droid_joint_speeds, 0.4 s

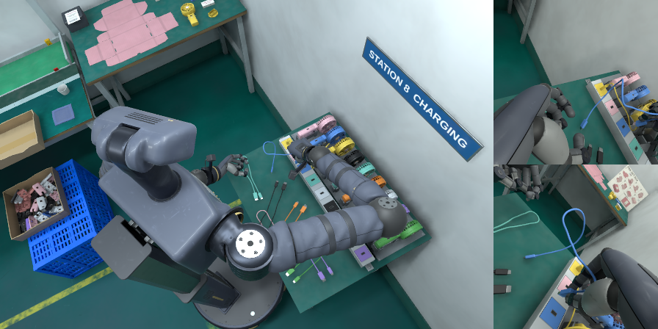R joints 80 37 -114 102 74 -22 -9, 481 -45 124, 12 3 -99, 22 97 6, 0, tips 15 38 125, 16 56 126, 7 45 63, -11 43 56, -22 42 51. L joints -22 36 -45 128 -42 -48 153, 344 86 113, 53 -73 -42, -67 -67 32, 14, tips 18 -26 106, 17 -68 108, 7 -43 74, -10 -40 65, -22 -39 60. Torso joints 814. Base. Camera 19 -386 1224, 26 39 -88, 65 -75 -14

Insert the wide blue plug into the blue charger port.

[-0.33, 0.00, 0.28, -0.03, -1.06, -0.37, 0.92, 1.00, 0.000, 0.000, 0.000, 0.000, 0.000, 0.000, 0.000, 0.000, 0.000, 0.000, 0.000, 0.000, 0.000, 0.000, 0.000, 0.00, 0.00, 0.00, 0.00, 0.00, 0.01, 0.01, 0.84, 0.000, 0.000, 0.000, 0.000, 0.000, 0.000, 0.000, 0.000, 0.000, 0.000, 0.000, 0.000, 0.000, 0.000, 0.000, 0.001, 0.000, 0.000, 0.000]
